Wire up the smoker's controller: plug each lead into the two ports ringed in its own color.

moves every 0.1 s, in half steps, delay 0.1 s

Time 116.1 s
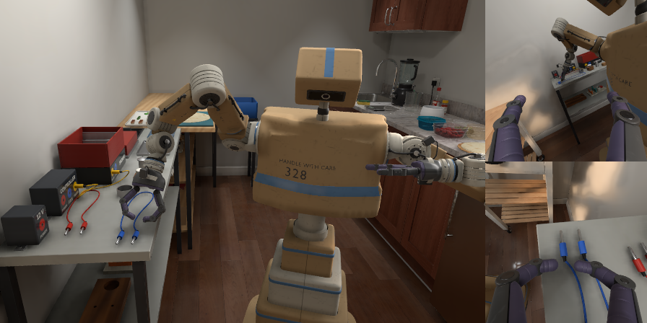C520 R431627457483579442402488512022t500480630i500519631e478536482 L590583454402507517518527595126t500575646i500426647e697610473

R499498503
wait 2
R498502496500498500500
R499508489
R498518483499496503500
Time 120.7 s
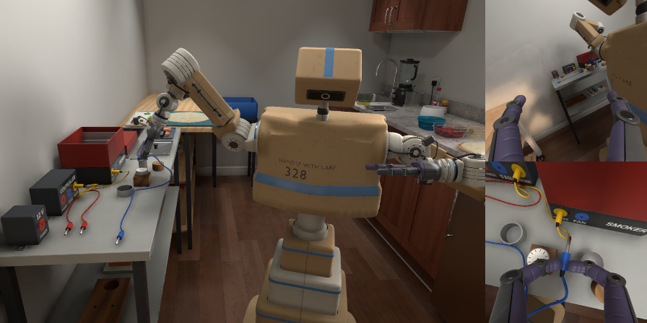C520 R405615556456589489476500597007t500486632i500509629e454528520 L590583454402507517518527595126t500575646i500426647e697610473

R441532511502520504500
R463534507502512504500
R483530502499506503500
R496520500t500525474i500471479
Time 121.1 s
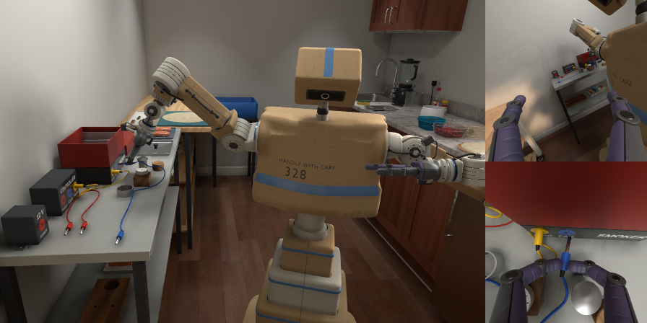C520 R394623558453588495489500599007t500486632i500509629e447534519 L589583454402507517518527595126t500575646i500426647e697610473

R500508500t500522478i500475485
R500502500t500519481i500479489
Rt500516485i500484492
Rt500512489i500482488
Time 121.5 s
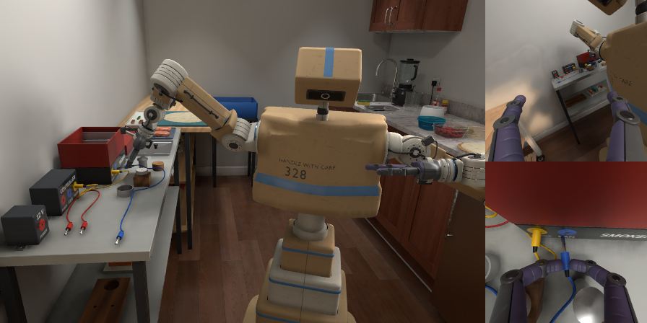C520 R393625558453588495490500599006t500490627i500512634e445536520 L590583454402507517518527595126t500575646i500426647e697610473

Rt500506502i500481486
Rt500504505i500480484
Rt500507503i500476479
Rt500509500i500472473
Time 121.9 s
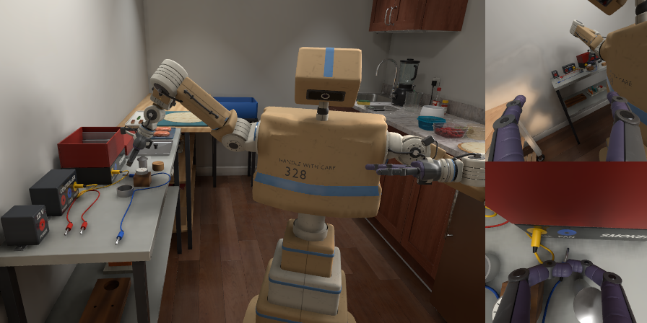C520 R393625558453588495490500599000t500500620i500506632e445536520 L590583454402507517518527595126t500575646i500426647e697610473

Rt500510498i500469469
Rt500511497i500467466
R501494502t500504502i500474474
R503486501t500483512i500501493
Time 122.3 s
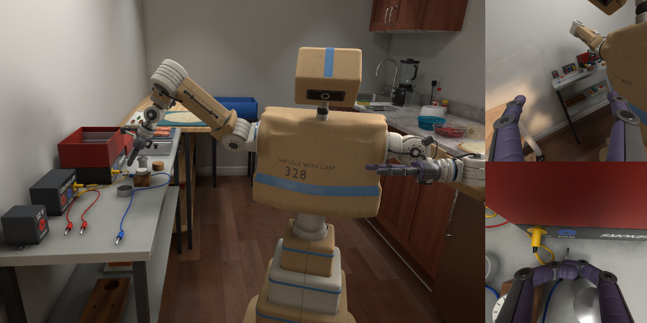C520 R393625558453588495489500599000t500507615i500500630e445536520 L590583454402507517518527595126t500575646i500426647e697610473

R504474503t500466515i500527501
R504464503t500464515i500533502
R509460505t500471513
R518460509t500485503
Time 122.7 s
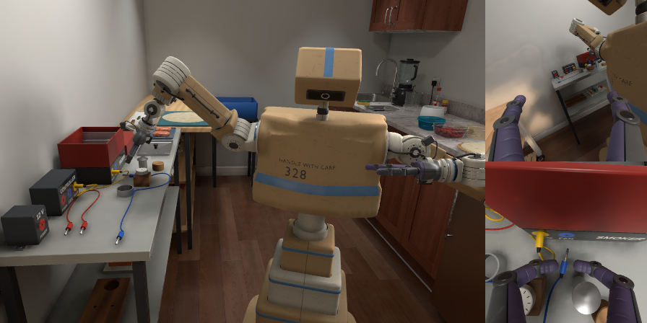C520 R394619558453588495489500599031t500476630i500523631e447534519 L590583454402507517518527595126t500575646i500426647e697610473

R530466516499500503500t500494501
R542476522498500505500t500496501
R549486527500500504500t500499500
R552494530500500504500
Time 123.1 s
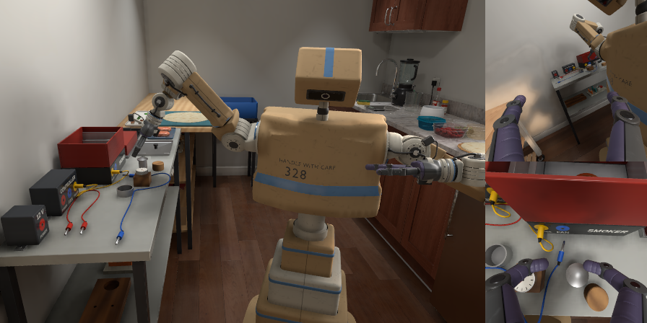C520 R401613562450587494490500599050t500466632i500532632e451529520 L590583454402507517518527595126t500575646i500426647e697610473

R549496527500500504500
R540498523499500503500
R528500517
R516502510500500500500
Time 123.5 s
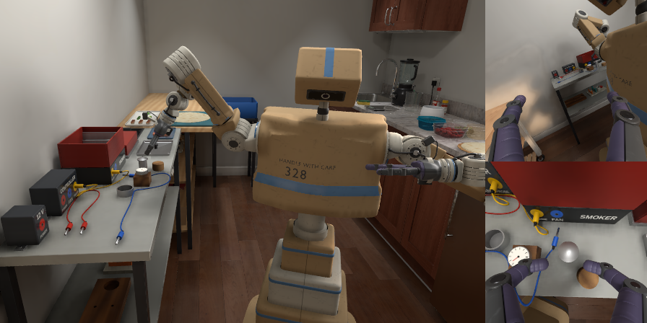C520 R411613567447585494489500599050t500467631i500533632e454526525 L590583454402507517518527595126t500575646i500426647e697610473

R507500505
hold
R501498502
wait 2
R496506502
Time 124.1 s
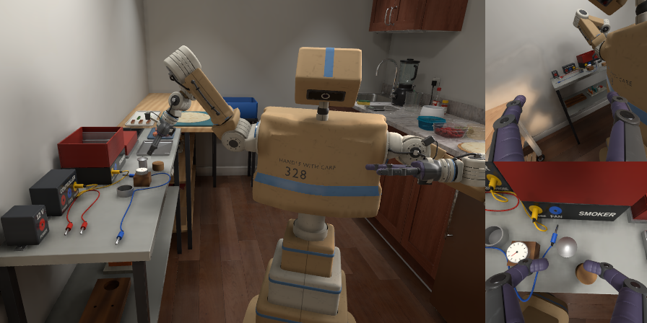C520 R412613567447585494489500599050t500467631i500533632e454526527 L590583454402507517518527595126t500575646i500426647e697610473

R492516502
R485530501
R478540500e465530506
R473546500e454542502
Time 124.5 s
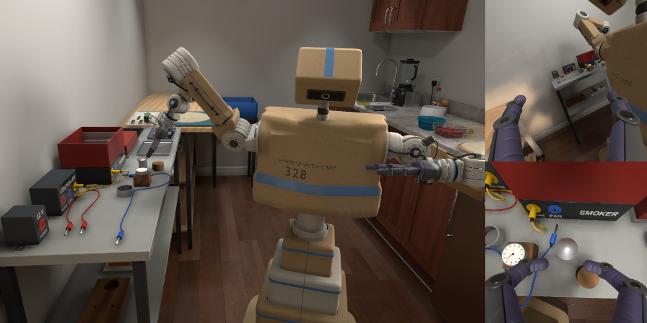C520 R410617567448585494489500599050t500467631i500533632e451528528 L590583454402507517518527595126t500575646i500426647e697610473

R474546501501502502500
R480538501
R487526500
R493514499
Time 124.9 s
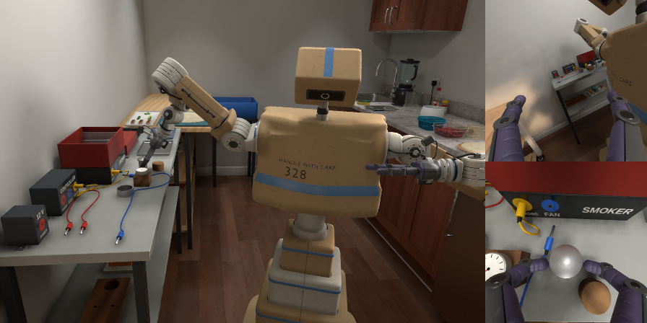C520 R405627567447585495490500600050t500467631i500533632e443536529 L589583454402507517518527595126t500575646i500426647e697610473

R498506501
R499500503
hold
hold
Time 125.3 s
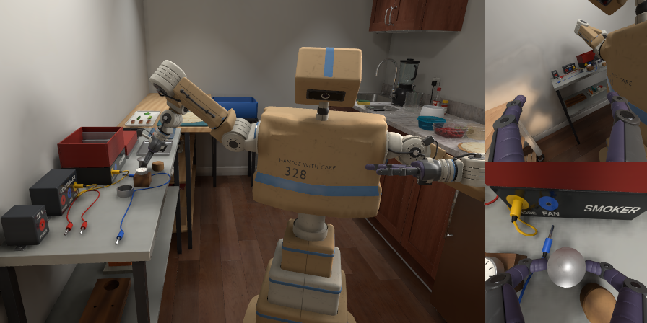C520 R403629567447585495490500600050t500467631i500533632e442537529 L590583454402507517518527595126t500575646i500426647e697610473

hold
hold
R503498501
hold
R503498501
hold
hold
Rt500505499i500495499
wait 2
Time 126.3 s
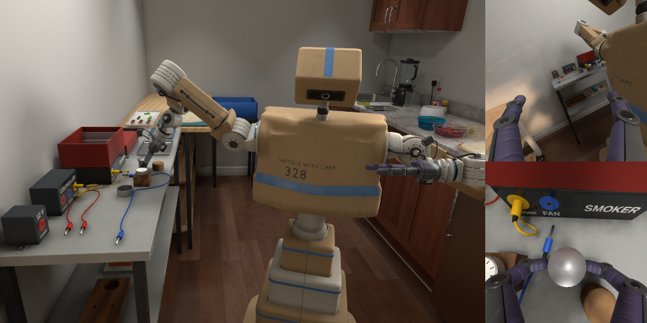C520 R404629567447585495490500600048t500467631i500532632e442537529 L590583454402507517518527595126t500575646i500426647e697610473

Rt500505499i500494499
Rt500507500i500495500
Ri500495500
Rt500503500i500495500
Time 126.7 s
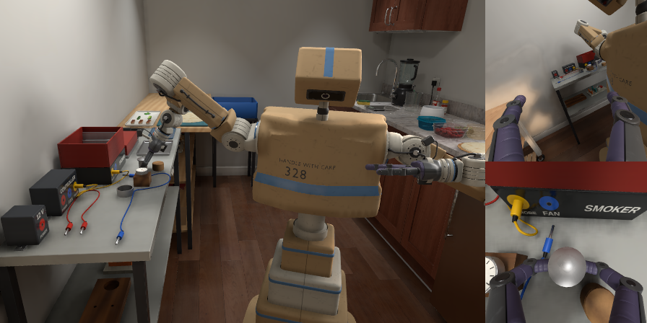C520 R404629567447585495490500600035t500474630i500525631e442537529 L590583454402507517518527595126t500575646i500426647e697610473

Rt500501500i500495500
Rt500497500i500499500
Rt500500499i500495498
Rt500504497i500491495
Rt500507497i500488494
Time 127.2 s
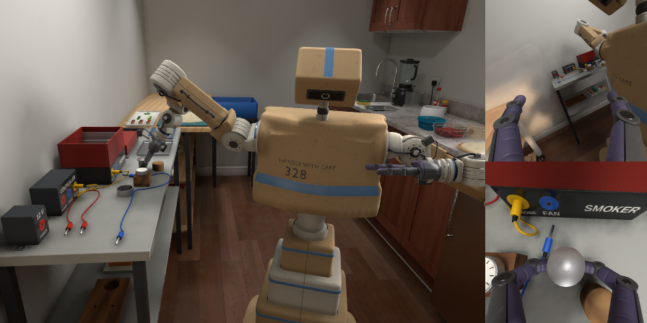C520 R404629567447585495490500600030t500476630i500522631e442537529 L590583454402507517518527595126t500575646i500426647e697610473

Rt500506497i500490495
R500496504t500508497i500489496
R498496505
R496496511t500508497
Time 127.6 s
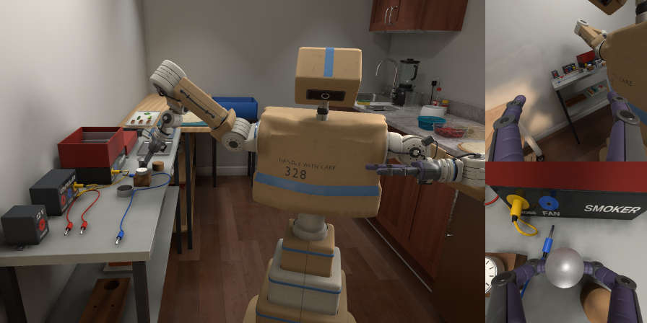C520 R403629567447585495490500600026t500477629i500519629e442537529 L590583454402507517518527595126t500575646i500426647e697610473

R494496516
R493496521
R490496525
R486496527
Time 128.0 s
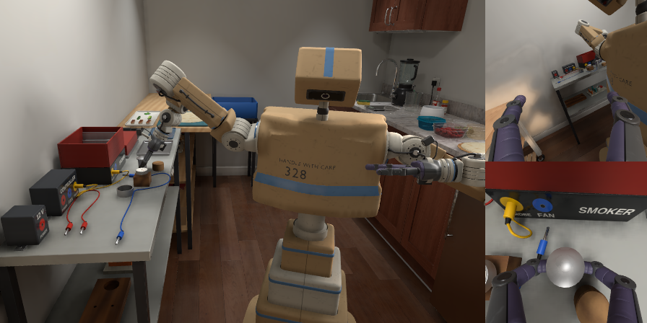C520 R402629570447585495490500600026t500477629i500520630e441538532 L590583454402507517518527595126t500575646i500426647e697610473

R486496527e489516519
R487498528e481526516
R487498528500500500500e485522516
R488498526e493514521
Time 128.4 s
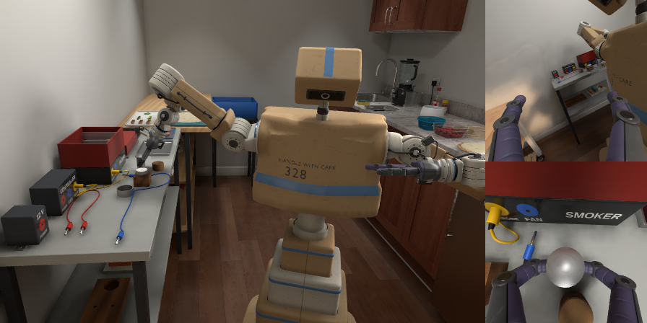C520 R399629576447585495490500600026t500477629i500520630e439541536 L590583454402507517518527595126t500575646i500426647e697610473

R489498523498500501500e495508518
R492496520
R494498516
R497496512
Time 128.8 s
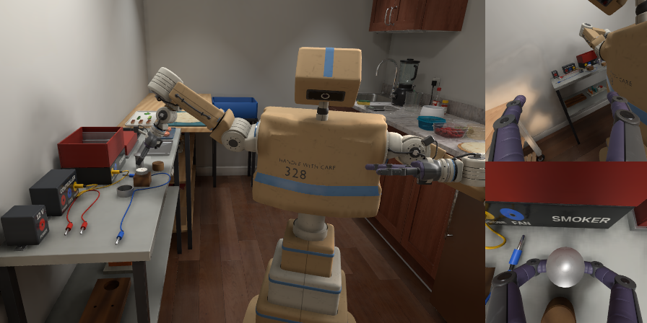C520 R396629580447585494490501599026t500477629i500520630e437544540 L590583454402507517518527595126t500575646i500426647e697610473

R499498507
hold
hold
hold
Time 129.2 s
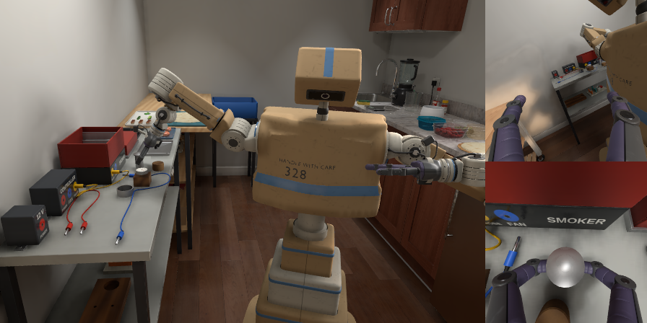C520 R395630582447585494490501599026t500477629i500520630e437544541 L589583454402507517518527595126t500575646i500426647e697610473

Rt500504499i500494498
Rt500501500i500499500
Rt500498500i500502500
Rt500496500i500504500
Rt500489501i500511499
Rt500488502i500513501
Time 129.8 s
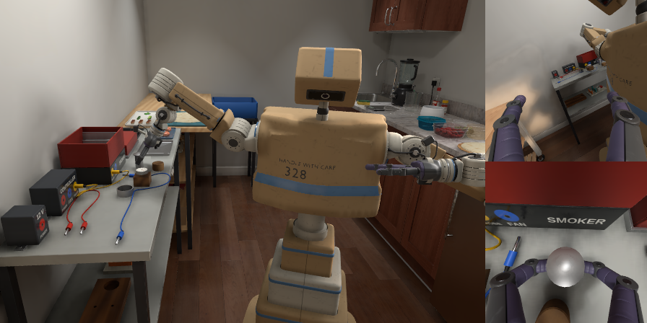C520 R395629582447585494490501599032t500474630i500523631e437544541 L590583454402507517518527595126t500575646i500426647e697610473

Rt500494501i500509501
hold
R503496501i500501501
R504494503
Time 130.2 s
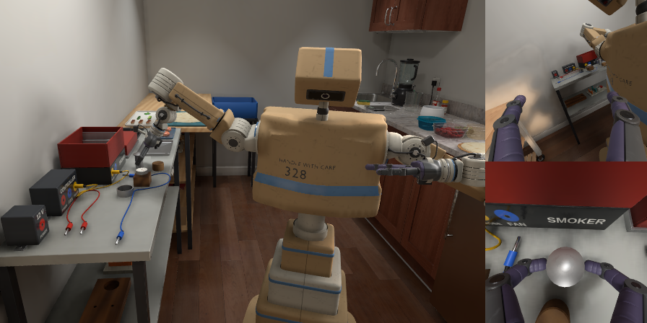C520 R395629582447585494490501599051t500466631i500533631e437544541 L590583454402507517518527595126t500575646i500426647e697610473

R506488504
R510480502
R517468503
R524456504
